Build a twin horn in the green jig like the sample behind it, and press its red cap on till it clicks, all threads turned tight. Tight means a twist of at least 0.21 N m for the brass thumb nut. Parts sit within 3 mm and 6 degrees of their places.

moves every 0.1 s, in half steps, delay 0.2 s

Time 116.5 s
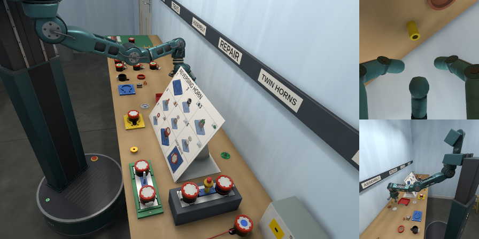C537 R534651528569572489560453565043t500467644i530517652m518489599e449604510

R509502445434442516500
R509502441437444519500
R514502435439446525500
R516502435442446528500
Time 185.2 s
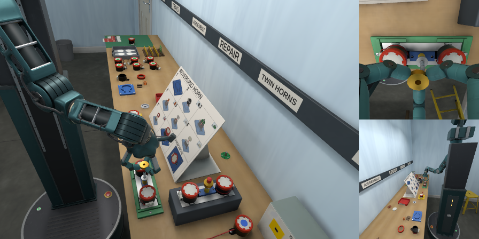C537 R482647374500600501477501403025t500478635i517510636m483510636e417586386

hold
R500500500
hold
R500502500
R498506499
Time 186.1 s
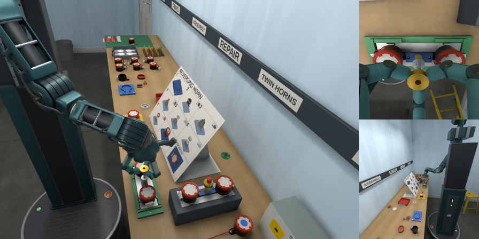C537 R482650373499600500477500403025t500478635i517510636m483510636e420584385

R500506500i493495495m507494494
R500506500i493494495m507494495
R497506501i493494495m507494495
R500506500i493494496m507494496
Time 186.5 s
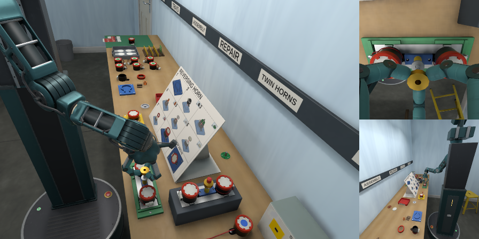C537 R482652373499600500477500403024t500478635i517510636m483510635e420584385

R500508500i493494496m507494496
R500510500i493494496m507494496
R498512499i493494495m507494495
R500510500i493494495m507494495
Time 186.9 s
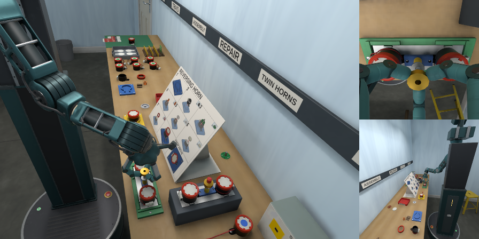C537 R482654373499600500477500403025t500478635i517510636m483510636e420584385

R500510500i493494495m507494495
R500510500i493494495m507494495
R500510500i494494495m507494495
R500508500i494494495m507494495
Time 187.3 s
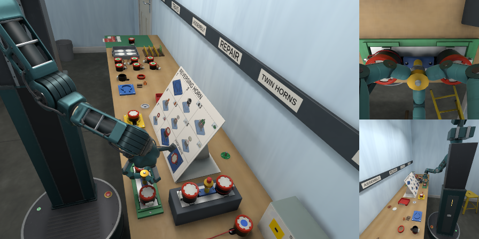C537 R482656373499600500477500403025t500478635i517510636m483510636e421584384

R500506500i494494495m507494495
R500506500i494494496m507494495
Ri494494496m507494495
Ri494494496m507494495
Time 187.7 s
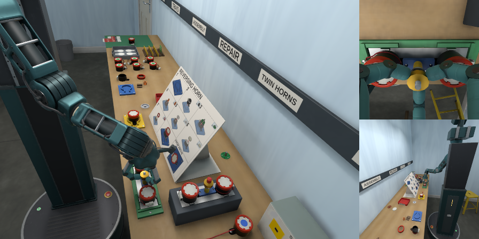C537 R482657373499600500477500403024t500478635i517510635m483510635e421583384

Ri494494496m506494496
Ri494494496m506494496
Ri494494496m507494496
R498504499500522500500i494494497m507493496
R498504499500562500500i494494497m507493496
R497506501500590500500i494494497m507493496
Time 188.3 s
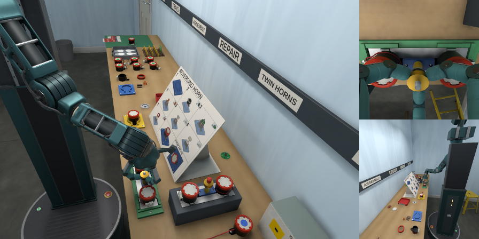C537 R482657373500600500471500404024t500478635i517510635m483510635e420584385

R497504501500600500500i494494496m507493496
R499504502500602500500i494494496m506493496
R499506502500602500500i494494496m506493496
R499506502500600500500i494494496m506493496
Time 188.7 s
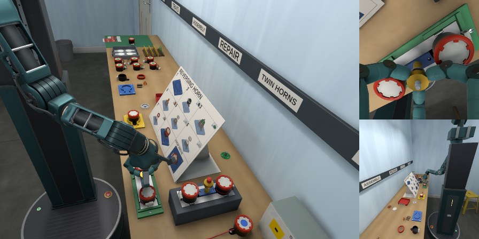C537 R482657373499600500416499446024t500478635i517510635m483510635e408591391

R499506502500598500500i494494496m506493496
R501504503499578497500i494494496m506493496
R502504501499542497500i494494496m506493496
Ri494494496m506493496
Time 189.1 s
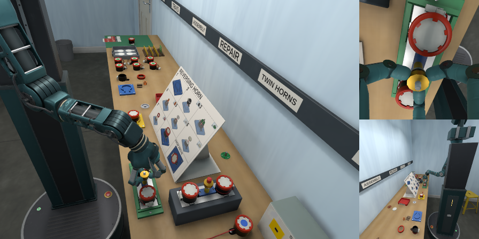C537 R481657373500600501401500511024t500478635i517510635m483510635e402594397

Ri494494496m506493496
Ri494494496m506493496
R503500499i494494496m506493495
Ri494494496m506493495
Ri494494496m506493496
Ri494494496m506493496
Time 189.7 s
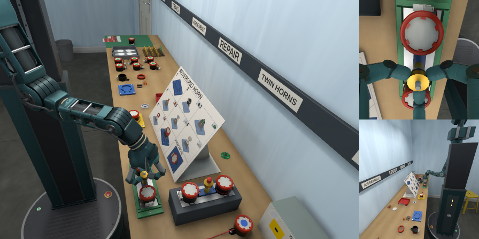C537 R482657373500600501401500516024t500478635i517510635m483510635e402594397

R500502500500498500500t500503499i496496497m504495497
R500504500500494500500t500501500i499499500m501499500
R500504500501478503500t500499500i501500500m499500500
R500504500499444506500t500498500i501501500m499501500
R500504500499416506500t500498500i501501500m498501500
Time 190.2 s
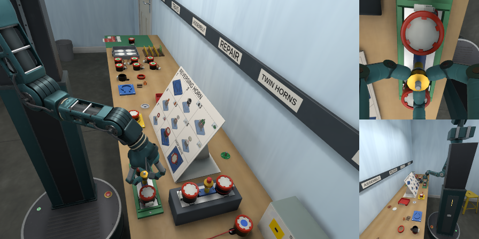C537 R482657373501600500401500514025t500478635i517510635m482510636e402594397

R502500501499400506500
R503496499499392506500t500499500
R504494500497388505500
R504496500496390503500t500500499
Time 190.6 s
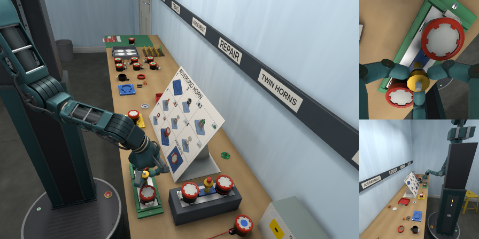C537 R481658373495600498413495451030t500476635i520511636m481511636e410590391

R502498501497388501500t500501500i500500499
R500500500500388500500
R500500500502390501500
R502498501501390503500
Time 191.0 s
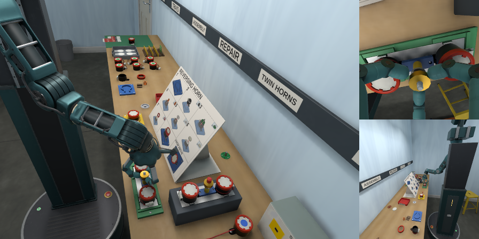C537 R482657373497600492469492405030t500475635i520511636m480511636e419585387

R502498501501390503500
R502498501502388501500
R500500500502388501500
R499500502500388500500
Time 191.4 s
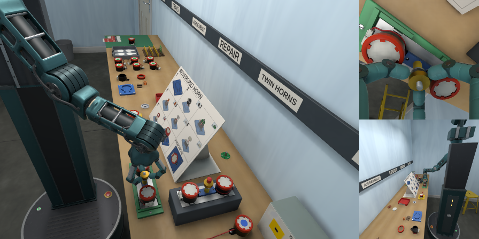C537 R482657373503600494558493419030t500476635i520511635m480512636e434574385

R501498503500390500500
R502498501500390500500t500499500i501501501m499500500
R502500501500390500500
R499502502500390500500
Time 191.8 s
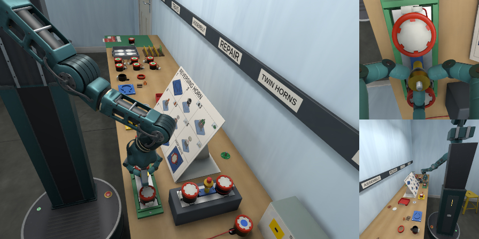C537 R482657373507600499599493489030t500476635i520511635m480512636e438572389

R499500502500390500500
R497500501500388500500t500500501
R498500499500388500500
R498500499499388502500
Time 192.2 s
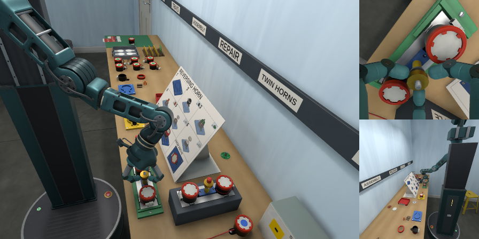C537 R482657374505600505575493566032t500475635i521512636m479512636e429580395

R499500502500390500500m499500500
R499500502500390500500
R497500501500390500500
R498500499500388500500
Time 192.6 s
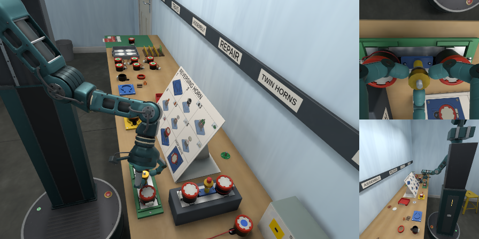C537 R482657374500600507512493599032t500475636i521512636m479512636e420586398

R498502499500390500500
R499502497501396498500
R499500497501430498500
hold
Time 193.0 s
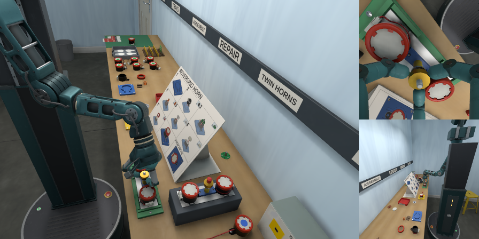C537 R482657374494600505428492569032t500475636i521512636m479512636e408592398

R500500500500496500500
hold
Rt500502500i499500500m501499500
R498500499500504500500t500505500i496498500m504498500
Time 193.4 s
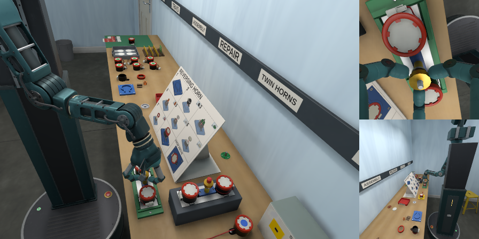C537 R482657373494600503415493552032t500475636i521512636m479512636e407592398

R498500499500510500500
R498500499500540500500t500504500m504498500
R499502502499580502500t500499500i499500500m501500500
R499502502499602502500t500502497i496498497m504498497
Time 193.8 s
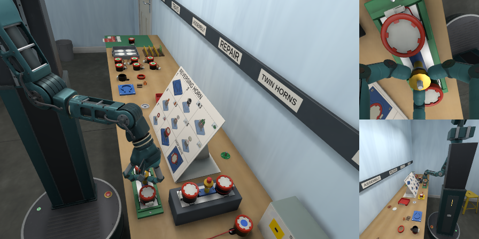C537 R482657373494600504419493558027t500479637i519511636m481511636e408592398

R500500500500610500500t500505496i492495495m508495495
R500500500500612500500t500508496i490494494m510494494
R501500498498612499500m509495495
R501500498498610499500
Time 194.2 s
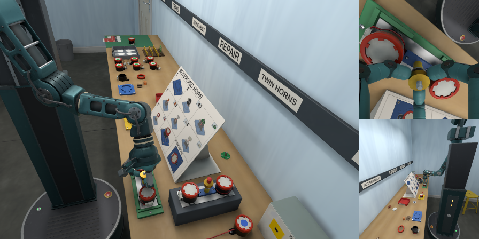C537 R482657373498600508481492598025t500479635i518510635m482510635e417588398

R500498500500612500500t500506497
R500500500502612501500
R500500500502612501500
R501498498500612500500
